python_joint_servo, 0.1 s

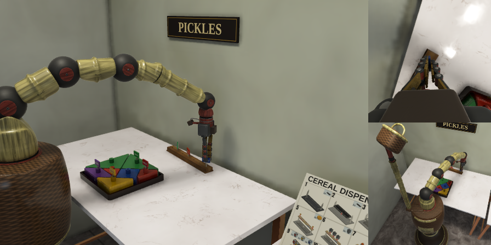R joints 29 65 15 42 0 58 51, 740 -396 70, 0 0 -100, -98 -18 0, 5. Torso joints 329. Base. Camera -617 -1189 757, 79 53 -31, 56 -83 -1
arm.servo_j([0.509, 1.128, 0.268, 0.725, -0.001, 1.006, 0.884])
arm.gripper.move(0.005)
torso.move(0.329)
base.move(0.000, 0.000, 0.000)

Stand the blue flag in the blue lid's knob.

arm.servo_j([0.509, 1.067, 0.274, 0.762, -0.001, 1.026, 0.884])
arm.gripper.move(0.000)
